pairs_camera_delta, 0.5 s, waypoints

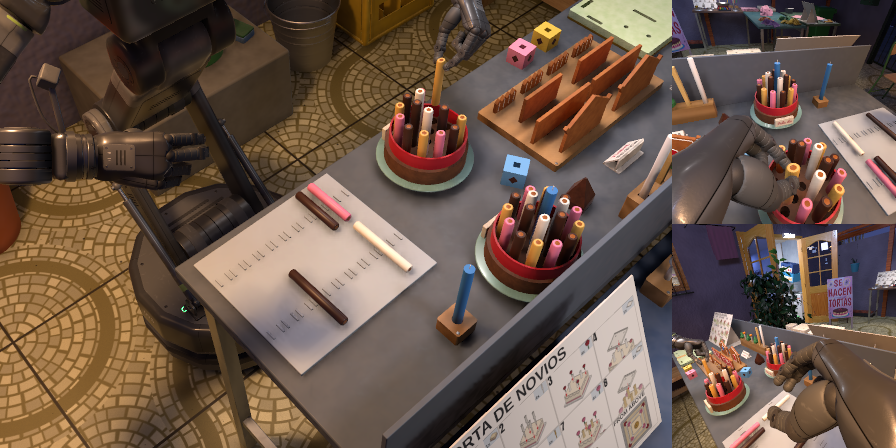R -213 -113 1073, 47 -13 87, 88 12 -45, 24, tips 15 27 124, 23 66 126, 7 66 125, -10 40 66, -21 39 60. L 203 -304 1406, -48 80 36, -63 -60 49, 2, tips 16 -34 124, 16 -58 125, 6 -45 63, -10 -43 56, -21 -40 52. Base. Camera 1932, 0 -62 -79

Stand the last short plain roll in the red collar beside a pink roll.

R: position x=+0 y=+0 z=+0 thumb thumb_x=+0 thumb_y=+0 thumb_z=+0 index index_x=+0 index_y=+0 index_z=+0 middle middle_x=+0 middle_y=-1 middle_z=+0 little little_x=+0 little_y=+0 little_z=+0 | L: position x=+1 y=+26 z=+37 rotation rx=+0.0 ry=+0.0 rz=-0.1 grip=-2 thumb thumb_x=+1 thumb_y=-10 thumb_z=-3 index index_x=+2 index_y=+10 index_z=-3 middle middle_x=+0 middle_y=+0 middle_z=+0 ring ring_x=+0 ring_y=+0 ring_z=+0 little little_x=+0 little_y=-1 little_z=+0 | base forward=+0 left=+0 turn_left=+0.0
